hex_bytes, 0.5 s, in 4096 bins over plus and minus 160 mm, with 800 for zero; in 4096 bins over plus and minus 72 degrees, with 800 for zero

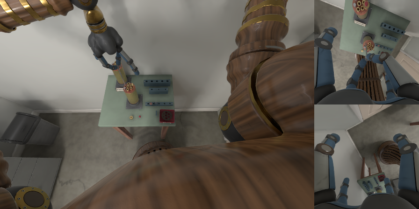R 668 401 283, 0 100 0, -93 0 -37, 195, tips 0 -110 179, 109 0 179, 0 109 179, -109 0 179. L -200 441 425, 2 100 3, 43 -3 90, 6, tips 0 13 178, 115 0 177, 0 -12 179, -115 0 177. Base. Camera 828, 0 91 43, 100 0 0

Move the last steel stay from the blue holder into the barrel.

8008008008008008000008008008008008008008008008008008008008067F685B800800800FFF800800800800800800800800800800800800800800800
